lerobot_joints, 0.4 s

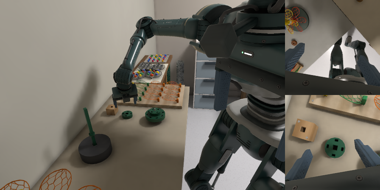R joints 95 59 -124 110 65 -85 -30, 394 -392 64, -2 -48 -88, -100 6 -1, 88. L joints -10 133 32 127 134 -77 48, 312 236 345, 0 0 -100, -1 -100 0, 110. Torso joints 437. Base. Camera 512 404 518, -23 -86 -46, -95 30 -9
{"right_j1.pos": 94.9, "right_j2.pos": 59.1, "right_j3.pos": -124.5, "right_j4.pos": 109.8, "right_j5.pos": 65.4, "right_j6.pos": -84.9, "right_j7.pos": -29.6, "right_grip.pos": 80, "left_j1.pos": -10.1, "left_j2.pos": 132.8, "left_j3.pos": 32.2, "left_j4.pos": 127.4, "left_j5.pos": 133.7, "left_j6.pos": -77.2, "left_j7.pos": 48.2, "left_grip.pos": 100, "t1.pos": 437.2, "forward.pos": 0.0, "left.pos": 0.0, "turn_left.pos": 0.0}

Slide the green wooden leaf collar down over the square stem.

{"right_j1.pos": 91.3, "right_j2.pos": 58.0, "right_j3.pos": -123.6, "right_j4.pos": 108.4, "right_j5.pos": 62.9, "right_j6.pos": -84.6, "right_j7.pos": -28.2, "right_grip.pos": 80, "left_j1.pos": -10.0, "left_j2.pos": 132.7, "left_j3.pos": 32.2, "left_j4.pos": 127.3, "left_j5.pos": 133.8, "left_j6.pos": -77.3, "left_j7.pos": 48.2, "left_grip.pos": 100, "t1.pos": 435.9, "forward.pos": -0.3, "left.pos": -0.1, "turn_left.pos": 0.0}
